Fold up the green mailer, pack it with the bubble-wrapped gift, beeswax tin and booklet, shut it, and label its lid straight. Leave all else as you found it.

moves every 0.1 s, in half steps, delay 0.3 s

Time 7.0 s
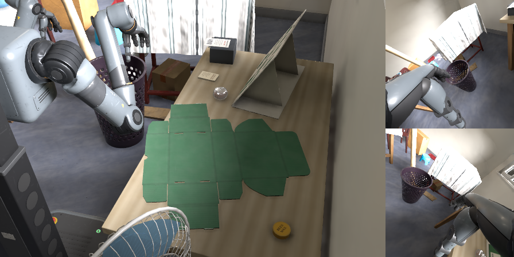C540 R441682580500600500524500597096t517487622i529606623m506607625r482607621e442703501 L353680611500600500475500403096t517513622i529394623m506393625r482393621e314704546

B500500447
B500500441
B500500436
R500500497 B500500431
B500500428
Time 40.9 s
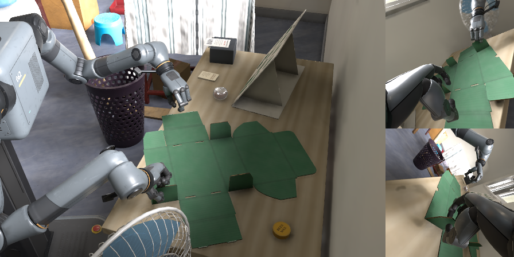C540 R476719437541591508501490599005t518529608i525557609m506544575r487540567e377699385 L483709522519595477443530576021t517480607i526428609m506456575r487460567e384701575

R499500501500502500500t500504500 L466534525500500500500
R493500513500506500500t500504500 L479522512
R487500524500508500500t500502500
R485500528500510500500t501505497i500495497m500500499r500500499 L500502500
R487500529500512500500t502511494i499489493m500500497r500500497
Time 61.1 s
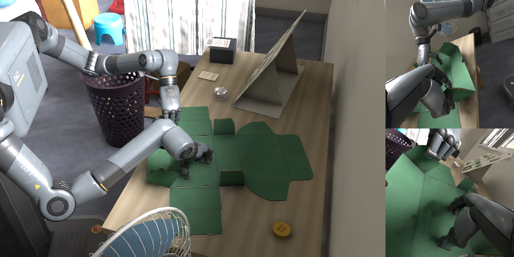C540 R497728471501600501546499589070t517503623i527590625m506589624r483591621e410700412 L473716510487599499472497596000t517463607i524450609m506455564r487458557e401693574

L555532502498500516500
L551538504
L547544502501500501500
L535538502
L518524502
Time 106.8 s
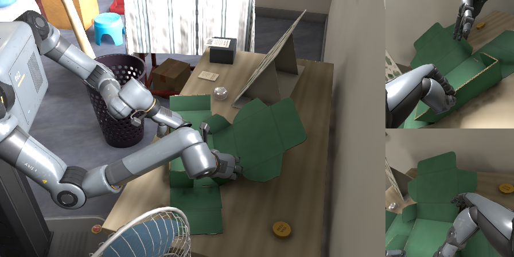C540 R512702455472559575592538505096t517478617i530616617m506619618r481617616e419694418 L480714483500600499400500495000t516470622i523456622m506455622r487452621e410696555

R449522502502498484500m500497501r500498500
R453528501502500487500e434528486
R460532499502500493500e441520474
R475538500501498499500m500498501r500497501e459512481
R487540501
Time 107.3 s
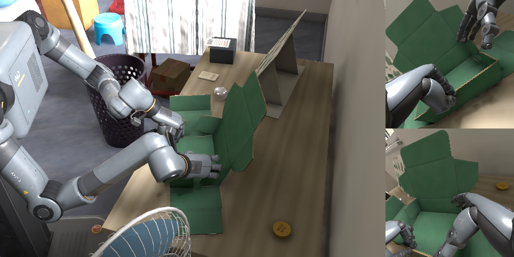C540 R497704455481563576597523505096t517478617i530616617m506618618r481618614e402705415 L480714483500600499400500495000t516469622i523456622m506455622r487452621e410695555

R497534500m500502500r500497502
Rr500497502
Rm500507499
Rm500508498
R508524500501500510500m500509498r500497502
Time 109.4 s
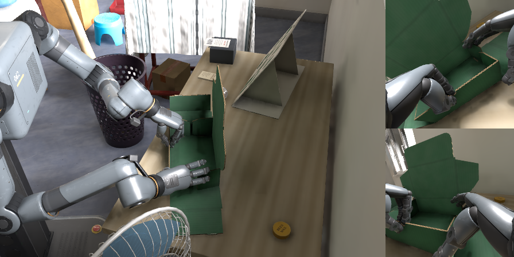C540 R490715455512564576597477504096t517478617i530616617m506619618r481618614e374711411 L479714483500600499400500495000t516469622i523456622m506455622r487452621e410696555

R511522506t500505502i499494503m500494503r501493503
R510524504t500503501m500493502r501493503
hold
R510524504
Rm500494501r501493502
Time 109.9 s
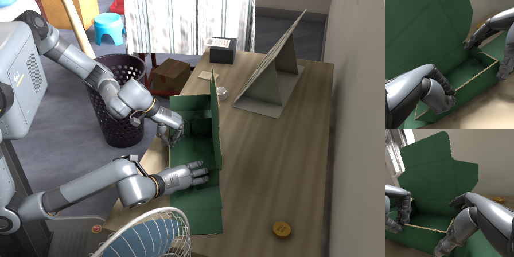C540 R490715454512564576597477504096t517487622i529605623m506611623r481613618e374711411 L479714483500600499400500495000t516469622i523456623m506455622r487452621e410696555

R510526507t500498499i500498501m500499500r501492502
R510526507t500503501i500495502m500498501r501488502
Rt500508502i499492502m500497501
Rt500512503m500495501r501493503
Ri500495501r501489503
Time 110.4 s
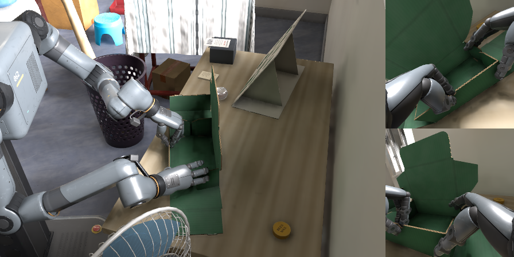C540 R491715454513564576597476504096t517489622i529603624m506609623r482611618e375711411 L479714483500600499400500495000t516469622i523456623m506455622r487452621e410696555

Ri500496500m500493502r501485503
Rt500504501i500499499m500494502 Lt502482495i499510495
Rt500502501i500501499m500495502 L500520500t501494499i500503499m500501500
Rt500502500i500503499m500496501 L497516500t500501500i500499500m500499500r500499500
Rt500502501i500503500 L496512501m500499500r500498500
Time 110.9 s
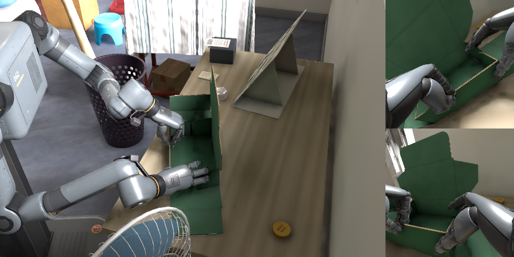C540 R491715454513563576597476504092t517493623i528593626m506609623r482611618e375711411 L479714483500600499400500495000t516469622i523456623m506455622r487452621e410695555

R506526506 L494508500t500502499i500499500m500498499r500497500
Rt500506503i500501500 L494504500t500503500i500497501m500498500r500497500
Rt500510503i500498500m500496501 L494496500t500506500i501492501m500492501r499493500
L494472500t500510501i502478500m500486501r499486500e511492500
Rm500497501 L497446500t500514501i503473497m500478502r498480501e521484496
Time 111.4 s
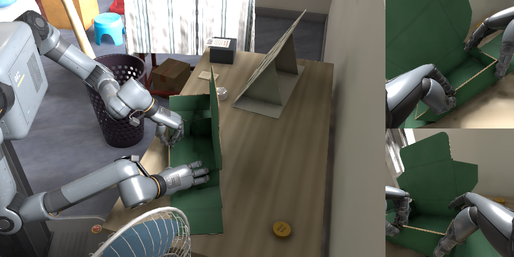C540 R491714454513563576597476504096t517486621i528597626m506607624r482610618e375711411 L478714483500600500400500495002t516471622i523454623m506452622r487450621e410696555

Rt500507503i500501500 L500434500t501516501i503471497m500477500r498481500
Rt500506502m500497501 L503438497t501518501i502478500m500480501r498481500
Rt500504502i500502500 L504464499t501516501i501485502m500482500r498480499
Lt500515500i501486502m500482500r498483500
Rm500497501 Lt500510500i501491501m500484500r499484500
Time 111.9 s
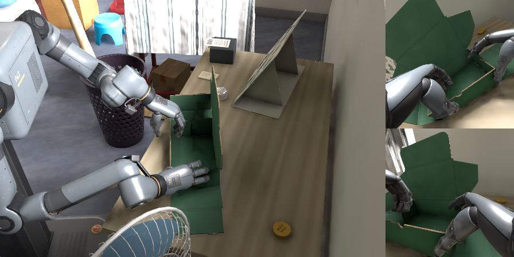C540 R491714455512563577597476504096t517488622i528595626m506608624r482610618e375711411 L477703483500600500400500495041t516485623i526426623m506430625r485431622e413693554

Rt500506502i500498500m500496501 Lt500507499i501493500r499490500
Rt500507502 L507498504500502500500t500502500
Rt500508502i500498500 L514470531494512497500t500499500
Ri500499500m500495501 L523440558489522494500t500497500
Rt500507502 L524428571487528496500
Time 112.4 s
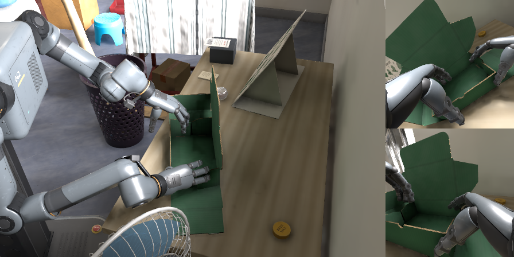C540 R491714455513563577597476504096t517489623i528597626m506608624r482610618e375711411 L477698483500600500400500495085t517506624i528405625m506404625r483405622e415692553

Rt500504501i500501500m500496501 L524426574486530494500
Rt500503501 L526428573485530493500
Rt500503501i500502500m500497501 L526432573485528493500
Rt500502501 L526436573482528493500
Rt500502501 L524444571480528491500
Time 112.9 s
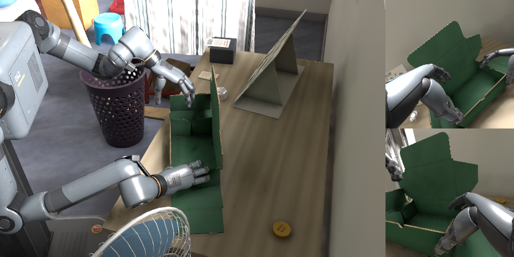C540 R491714455512563577597476504094t517490623i528595626m506608624r482610618e375711411 L482680499504599488402506518084t517503624i528403625m506403625r483403621e413690564

Ri500501500 L522458568480528488500
Rt500503501 L519472565478526488500
L517488561478524488500
L513504557476522487500
Rt500503501 L509530555475520485500
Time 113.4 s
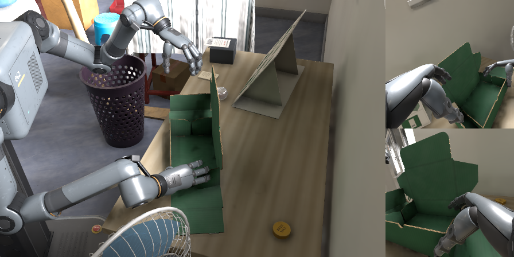C540 R491714455512563577597476505096t517488622i528597626m506608624r482610618e375711411 L487665516507596472410518540084t517503624i528403625m506403625r483403621e409688573

L505552554475516483500
Rt500502501m500497501 L498574555476512484500
L493588559480508486500
Rt500503501 L492586566490502490500
Rt500506502i500498500m500496501 L493574573497500494500
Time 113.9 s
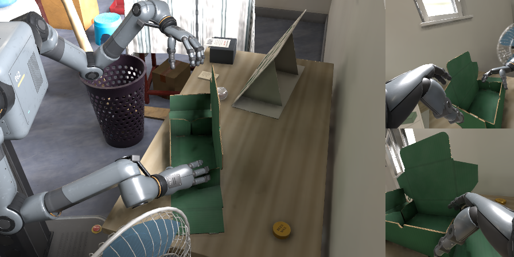C540 R491714455512563577597476505096t517489622i528598626m506608624r482610618e375711411 L489668531512585448424541550084t517503624i528403625m506403625r483403621e398695574

Rt500510502i500496500m500495501 L496550585506502497500
Rt500510503i500496500 L501528591511504497500
Rt500510502i500496500m500494501 L513514571513512490500
Rt500507502i500499500r501485503 L521510539510520485500
Rt500505501i500501500m500495501 L523518498502522479500
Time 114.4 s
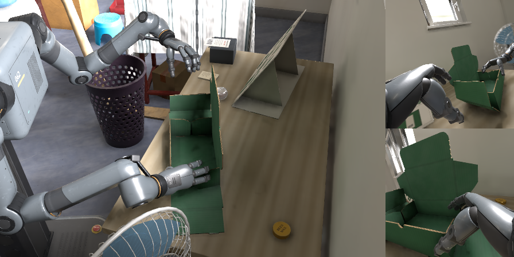C540 R491714455512563577597475505093t517492623i528595626m506608624r482610618e375711411 L486688553517579442431552550084t517503624i528403625m506403625r483403621e385700574

Rt500503501i500503500 L522532465496522476500
Rt500503501m500496501 L518542447493522473500
Rt500502501i500502500 L517546439491520473500
Rt500503501 L517550437489520472500
Rt500503501i500501499 L515546441489518474500
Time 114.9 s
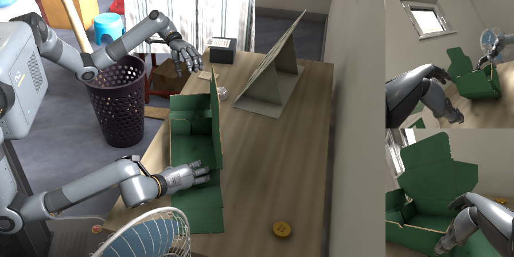C540 R491714455512563577597476505094t517491623i528595626m506608624r482610617e375711411 L490694556522577440452562562084t517503624i528403625m506403625r483403621e391697576

Rt500502501m500497501 L511530462495512486500
Rt500503501 L506510486499504496500
hold
Rt500504501m500496501
Rt500506502i500499501
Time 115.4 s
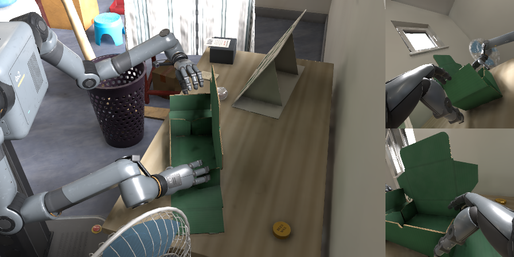C540 R492714455512563577597476505096t517489623i528596625m506607624r482610618e375711411 L493703542527567430476575562084t517503624i528403625m506403625r483403621e395700567

Rt500505501
L507514490500502500500
L510530473497508500500
Rt500506502i500501500 L516538459493514498500
Rt500510503i500499500m500495501 L519534454490518498500
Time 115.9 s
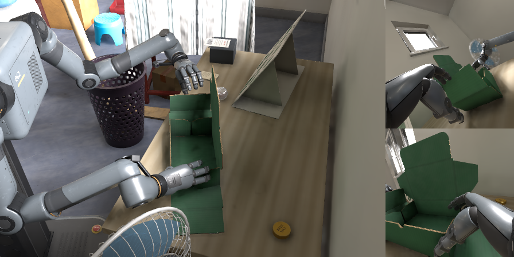C540 R491714455512563577597476505096t517488622i528596625m506608624r482610617e375711411 L493703542527566430476575562084t517503624i528403625m506403625r483403621e395701567

Rt500514504i500496500m500493501 L521532449487520498500
Rt500517505i500494501m500492502 L521534447486520497500
L518526458489516497500
Ri500497500 L510514482
Rt500513503i500500499m500492501
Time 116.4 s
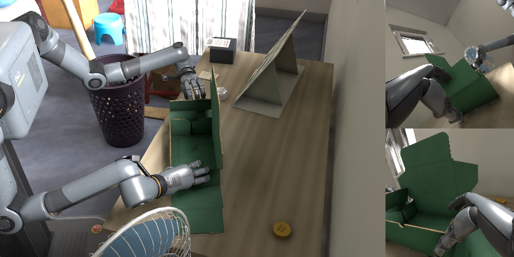C540 R491714455512563577597476505096t517488622i528593626m506608623r482610617e375711411 L496711530517559421487581558084t517503624i528403624m506403625r483403621e403698562

Rt500508502i500502499m500493501 L503504500501500501500i500501501
Rt499505501i501504499m500494501 L504504499i500502501m500501500
Rt499502501i501505500 L507502490t500495500i499506500m500505500r500504500
Rt499502501m500495502 L507496476504500501500i500504500
Rt500502500i500503500m500496501 L509492466508500503500i500504500m500505500r500504500
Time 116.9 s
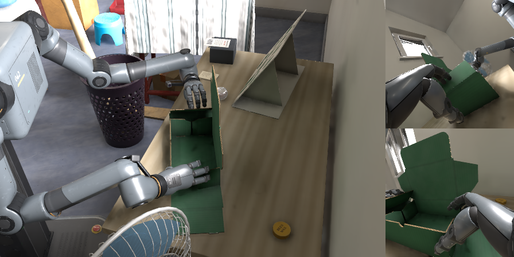C540 R491715455512563577597476505090t517493624i528591625m506608623r482610617e375711411 L497713526513556418491583555085t517503624i528402625m506402625r483403621e409695560

Rt500502501 L508492465510500502500t500496500i500505500m500505500r500504500
L509492466513500502500t500496500m500505500r500504500
Ri500501500 L508494468514500503500t500496500i500504500m500505500r500504500
Rt500502501 L506496469514500503500t500496500i500505500m500505500r500504500
Rt500502501 L505500470516500502500t500496500m500505500r500504500
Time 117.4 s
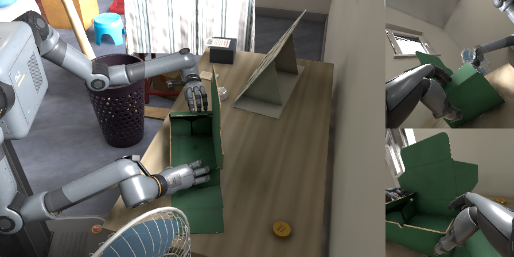C540 R492714455512563577597476505095t517491623i528596625m506608624r482610617e375711411 L498711519513561422490579560072t517497624i528409625m506409624r483409621e408696558

L505502473518498502500t500496500i500504500m500505500r500505500
Rt500506502i500498500m500495501 L505502476518498502500t499500500i500498500m500499500r500505500
Rt500507502 L505504476523498503500t500493500i500503500m500501500r501506500
Rt500510502i500496500m500494501 L505508473531498503500t501491500m500499500
L505512476534496501500t502491500
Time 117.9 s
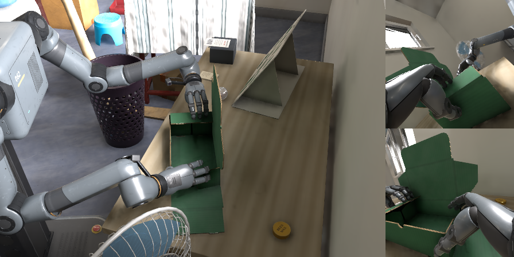C540 R492714455512563577597476505096t517489623i528597625m506608624r482610617e375711411 L498710513512571431489570570062t517494624i527415625m506416624r484414621e407697556

Rt500506501i500499500m500495501 L506514483531496501500i500502500
R501526501t500503501i500502500 L507518487531498501500i500501500m500501500
Rt500502501 L509522489533498499500
Rt500501501i500502500m500496501 L509526492533498499500i500501500
Rt500502501i500502500 L507528496530498499500t501493500i500504500m500504500
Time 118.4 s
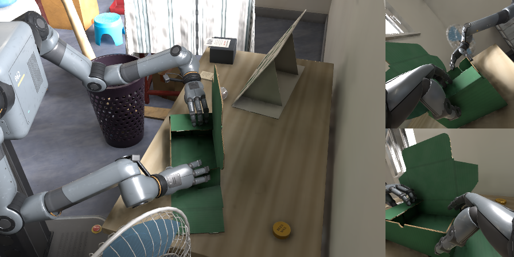C540 R491714455512563576597476505091t517493623i528593625m506608624r482610617e376711411 L498712509513587453486549586061t516493623i527417625m506415624r484420621e406697558

L506528500527498499500t500494500i500505500r500503500
L507526502523498500500t500495500i500505500m500504500r500504500
R501526501t500503501 L507522502520498500500t500495500i500505500m500504500r500505500
L506518503520498500500t500495500i500505500r500504500
Rt500506501i500498500m500495501 L506516503518500502500t500495500m500503500r500504500
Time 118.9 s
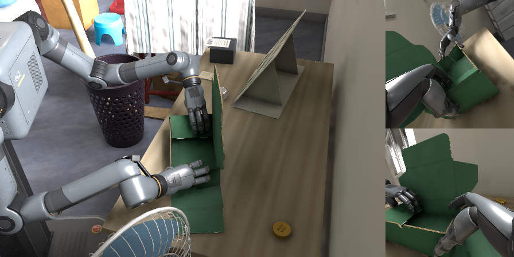C540 R491714455512563577597476505096t517489623i528597625m506609623r482610617e376711411 L499718508515597482485521597050t518486623i527420625m506419624r485421621e408696559

Rt500509502i500497500m500494501 L507514504513500502500t500495500i500504500m500503500r500502500
Rt500508502 L506514506507500502500i500504500m500504500
Rt499504501i500499500 L506514506506500503500t500496500i500504500m500504500r500502500
Rt499503501i500501500m500495501 L506512506506500503500t500496500i500504500m500504500
Rt499502501i500502500 L506510506504500501500t500496499i500504499m500504500
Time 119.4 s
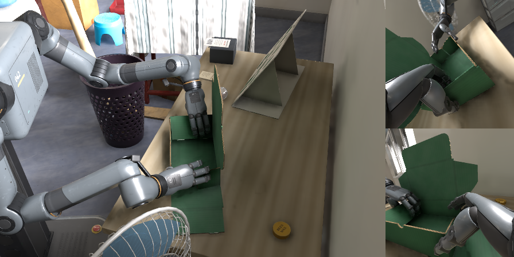C540 R492714455512563577597475505093t518492623i528594625m506609623r482610617e376711411 L500721509515599496484506599039t518480623i526425625m506423624r485426621e410694559

Rt500502501i500502500 L506510509504500501500t500496499i500505499m500504500
Rt500502501
Ri500501500 L504508507r500502500
hold
R504502501500500500500m500496501 L504504501500500500500
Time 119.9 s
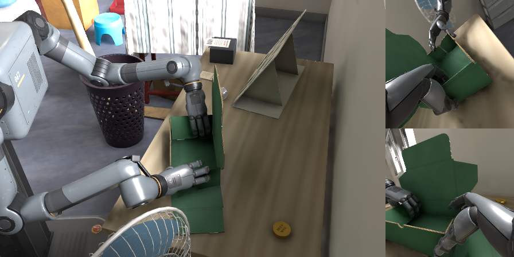C540 R492714455512563577597476505096t517489623i528596625m506609623r482610617e376711411 L500722510514599500485502599032t518475623i526428624m506427624r485427621e411693559

hold
Rm500497501 Lt500497500i500504500m500504500r500502499
Lt500495500i500504500
Lt500493499i500505499m500504499
R501510501501500507500t500507502i500498500m500498500 Lt501491498i500506499m500505499r500501500
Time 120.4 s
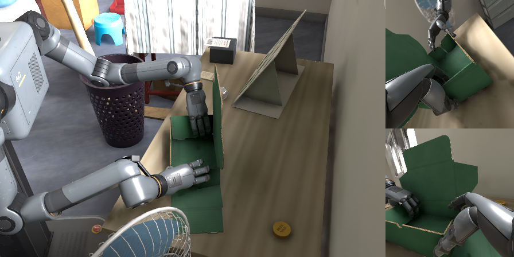C540 R492714455514563576596473505096t517488622i528597625m506605624r482606618e375711411 L500723510515599500485502599030t517476623i526429624m506428624r485429621e411694559

R499522501503498514500t500509502i500497500m500497500 L501508507503500503500t501490498i499507499
R496532501503498520500 L500510511506500503500t501490498m500505499
R496534501503498517500t500507502 L500510514508500503500t501490498i499508499m500506499r500502500
R499534504t500503501i500501500m500496501 L501510516508500503500i499509498m500507498
Rt500502501i500502500 L504510513t501492498i499510498m500508498r500503499
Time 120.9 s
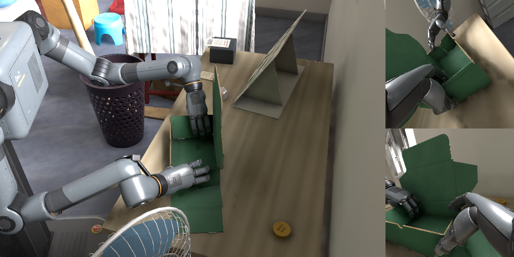C540 R492714455512563577597476505093t517491623i528594625m506607624r482608618e376711411 L500723511514599501485501599027t517473623i526430625m506429625r485429621e411693559

R500532503t500501500 Lt501492498i499511497r500504499
Rm500495501 Lm500508497
Lt502491497i499511497
R500532503503500517500t500503501i500501500 Lt502490497i499511497m500508497
Rt500503501
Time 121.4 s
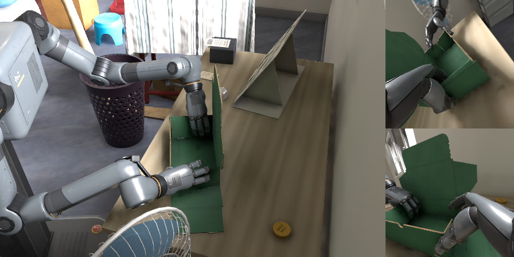C540 R491714454511563577597476505096t517490623i528596625m506609624r482610617e376711410 L500723512513599505486497599021t517469622i525431625m506430625r485430621e412692560

Lt502489497i499512497r500504499
Lt502487496i499514496m500510497
Lt502486496i499515496m500511497
L504506510497500500500t502485496i499515496
L504506510496500501500t502484495i499516496m500511497
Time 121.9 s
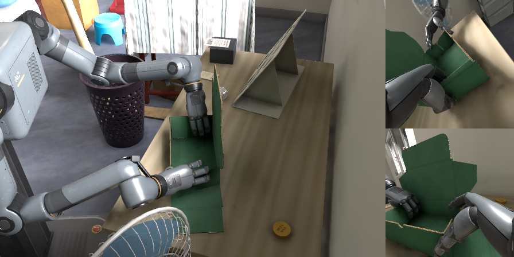C540 R491714454511563577597476505096t517489622i528597625m506609623r482610617e376711410 L500723512513599505486497599020t518468622i525432624m506430624r485430621e412692560

Rt500502501 L504508510496500501500i499516495m500511496r500504499
L503508509494500500500t502484495i499517495m500512496
L503508509494498500500
R500532506 L504508510493498501500
Rm500496501 L504508510493500501500
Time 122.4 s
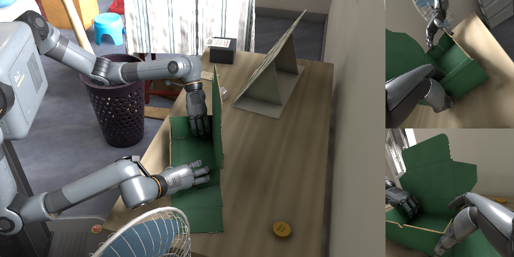C540 R491714454511563577597476505096t517489622i528597625m506609623r482610617e376711410 L500724513513599503486499599017t517465621i525433625m506432625r485431620e411693560

L503508509494500500500
L503508509
hold
Lt503486495i499517494m500513495r500505499
hold
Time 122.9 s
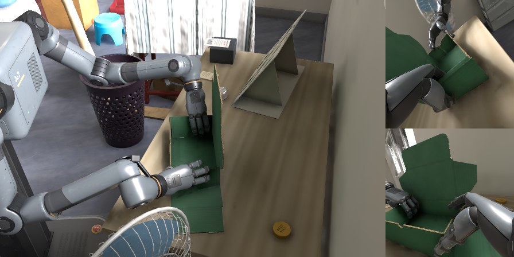C540 R491714455512563577597476505096t517490623i528597625m506609623r482609617e376711411 L500724513514599497486505599015t517464621i525433625m506432625r485431621e410693561

Ri500501499r501490503
R499526504t500496499i501507498m500500499r501494502 L503506506504498501500
R497522503t500490496i502515495m500505497r500502500 L504506504507498502500
R497518503t500487494i502517493m500507496r499505498 L503504503507500502500
R497514503i501512494m500506496r500505499 L503504503507500502500
R500508503m500504498r500503499 L503504503507498502500t503485495i499518494m500514494r500505499
R499496501m500503499 L503502503506498500500
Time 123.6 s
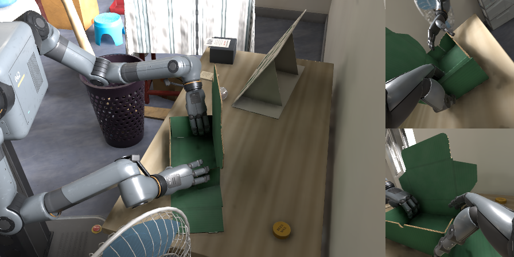C540 R491714455511563577597477505096t517487622i529604623m506611622r481612616e375711410 L500724513514599500486502599014t517464621i525434625m506432625r485431621e410693561

R494472497t500499499i500501500m500502499r500500501 L503502500
R492448494
R487436496499500501500r500498501 L500502500500500500500t503482494i499514495m500511496
R486438505492500500500m500499501
R484448524482500495500
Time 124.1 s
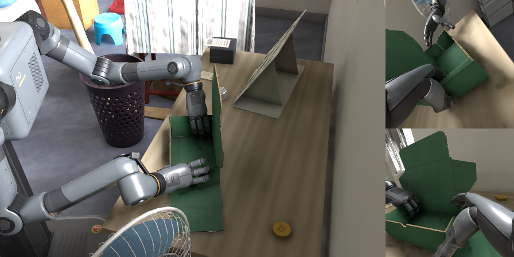C540 R489712455507563577598482505096t517477617i530616617m506618618r481619614e375711410 L500724513513599505486496599013t518466622i525437624m506435624r486434620e411693561

R481460541475500494500
R479466548470502495500
R482472542473502495500m500499500
R491484522486500497500 L500504500
hold
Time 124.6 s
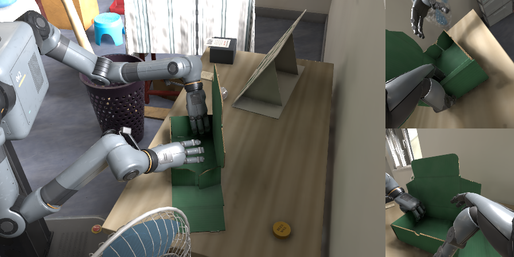C540 R485698457509570571598481507096t517477616i530616618m506618619r481617615e378710408 L500724513513599506486496599013t518466622i525437624m506436624r486435620e411692561

hold
R501502501
L501504501
Rt502501501i500501500
Rt523516505i501506496m500504500r500501500
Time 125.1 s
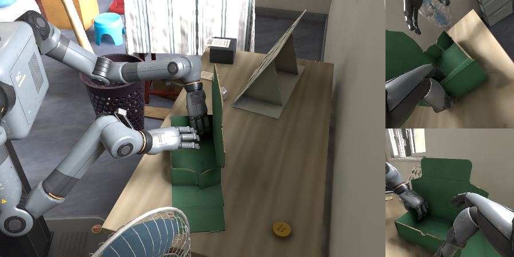C540 R482693464511580560598480509096t517476616i530616618m506617619r481617615e381709408 L500724513513599506486496599013t518466622i525437624m506436624r486435620e411692560

Rt554548500i501512493m500515497r499507497
Rt561580481i503522483m500524492r498515492
Rt534598460i502517486m500529485r498522485
Rt493586457i501511490m500519488r498516489 L500504500
Rt474553472i501506493r499510492
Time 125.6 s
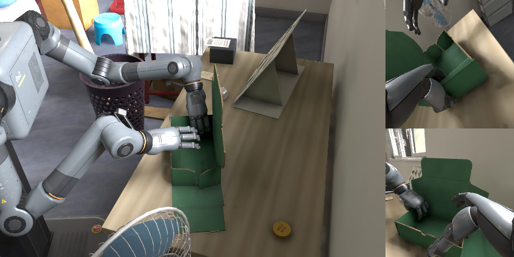C540 R482694464511579560598480509096t541491621i531622614m506622618r481619614e381709408 L500724513513599506486496599013t518466622i525437624m506436624r486435620e411692561

Rt482520490i500503497m500504496r500504496 Li499514495m500511495r500502500
Rt493500503i498487512m500490508r500500501
Rt495483511i495456528m500449522r503474516
Rt486470513i492424527m500406502r507423513
Rt473459506i492422513m500410468r508404476
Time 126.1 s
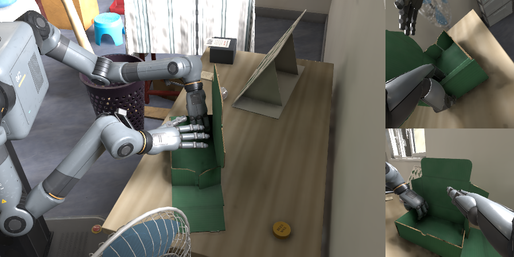C540 R482694464511579560598480509030t565599576i533640599m506650604r479641600e381709408 L500724513513599506486496599013t518466622i525437624m506436624r486435620e411692561

Rt468460497i495449500m500444451r505429450
Rt476472495i498478497
Rt486485494
Rt492495494i500502501m500499496
R500500508496500499500t492495496i500505502
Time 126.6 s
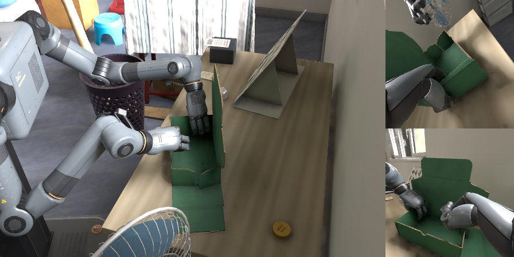C540 R482694464511579560598480509000t544567588i525563628m506552598r487552600e381709408 L500724513513599506486496599012t518466622i525438624m506436624r486435621e411692561

R497500534483500494500t492496495i500506502
R495500558473500492500t493496496
R495500566468500492500t493496495
R493500568468500492500t493495496i501512506
R492500566469500491500t493495495i501514507
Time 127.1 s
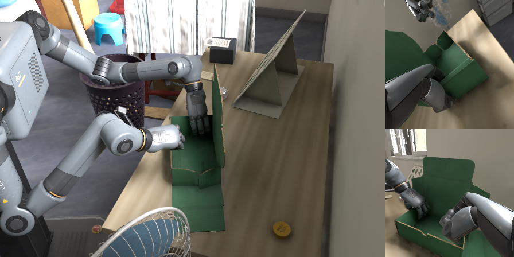C540 R482694467513582555597478510000t534547586i523535618m506544575r487541567e383709409 L500724513513599506486496599012t518466622i525438624m506436624r486435621e411692561

R493502565469500491500t494494496i501513507
R495502566468500492500t494494495i501515507
R495504569469500494500t494494496i501513506 Lt503483494m500511494r499503500
R497508578473498492500t494494495i501514506e555480539
R500514581477498494500i501516507e565470527
